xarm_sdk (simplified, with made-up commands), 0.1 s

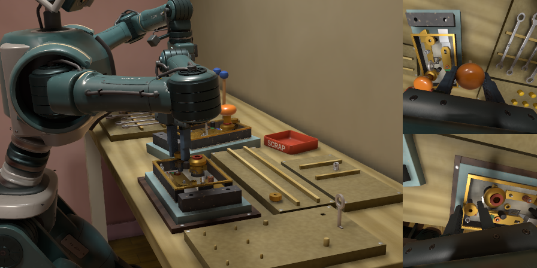R 298 -107 55, 0 -1 -100, 57 -82 1, 31. L 340 232 148, 0 0 -100, -20 98 0, 51. Base. Camera 201 -1373 460, 11 96 -27, 99 -13 -3
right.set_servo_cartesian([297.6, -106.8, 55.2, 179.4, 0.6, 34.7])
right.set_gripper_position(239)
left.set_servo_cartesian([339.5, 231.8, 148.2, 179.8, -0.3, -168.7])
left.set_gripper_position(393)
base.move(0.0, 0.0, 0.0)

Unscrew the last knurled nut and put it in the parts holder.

right.set_servo_cartesian([297.7, -106.7, 55.1, 179.1, 0.1, 7.2])
left.set_servo_cartesian([339.6, 231.8, 148.8, 179.8, -0.2, -168.7])
left.set_gripper_position(316)
